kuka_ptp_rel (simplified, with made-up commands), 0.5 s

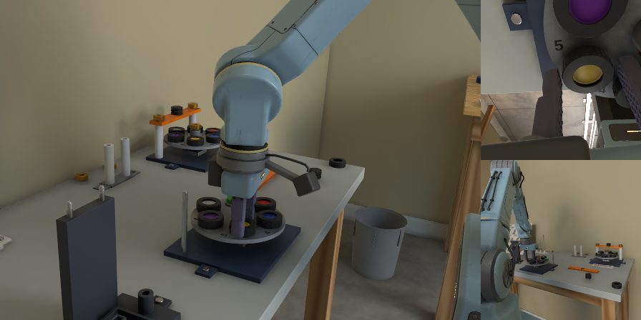R joints -36 36 2 102 -15 48 16, 473 309 64, 0 0 -100, 16 -99 0, 43. Torso joints 506. Base. Camera 224 867 367, 39 -86 -32, -90 -43 5

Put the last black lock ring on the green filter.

PTP_REL {A1 3.22, A2 -9.02, A3 -1.26, A4 1.29, A5 -1.46, A6 9.17, A7 -3.33}
GRIP(46.7)
